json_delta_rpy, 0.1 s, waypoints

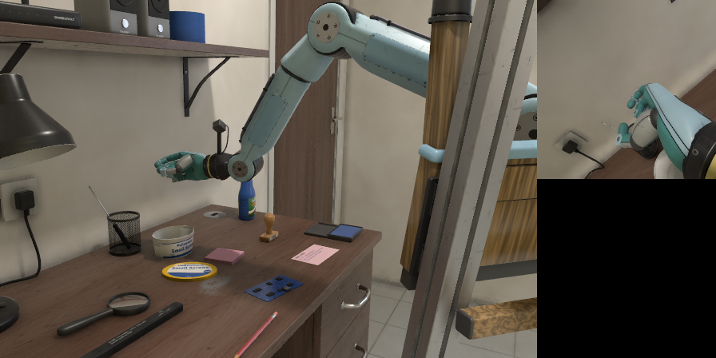R 803 527 219, -3 98 -22, 100 5 7, 19, tips 17 23 106, 17 71 107, 6 43 74, -10 40 66, -22 39 60. Camera -400 584 450, 94 -28 -21, -28 -96 1

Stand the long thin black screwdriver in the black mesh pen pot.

{"arm": {"position": {"x": -13.0, "y": -44.2, "z": 26.0}, "rotation": {"roll": 0.4, "pitch": -0.1, "yaw": -0.1}, "grip": 0.21, "thumb": {"thumb_x": 0.3, "thumb_y": -0.5, "thumb_z": 0.1}, "index": {"index_x": 0.2, "index_y": -0.6, "index_z": -0.1}, "middle": {"middle_x": 0.0, "middle_y": -0.1, "middle_z": 0.0}, "ring": {"ring_x": 0.0, "ring_y": 0.0, "ring_z": 0.1}, "little": {"little_x": 0.2, "little_y": -0.1, "little_z": 0.0}}}
